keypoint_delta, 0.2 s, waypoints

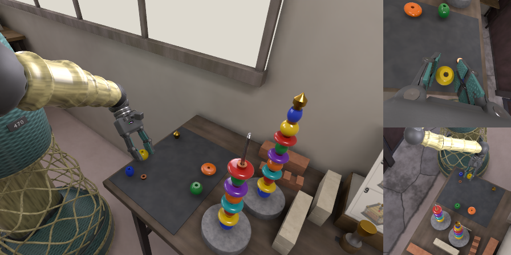R -159 545 543, 46 75 -47, -71 -1 -70, 40. Camera 605, 2 61 79, 100 -3 0

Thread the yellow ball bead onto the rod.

R508448492497499496505499504
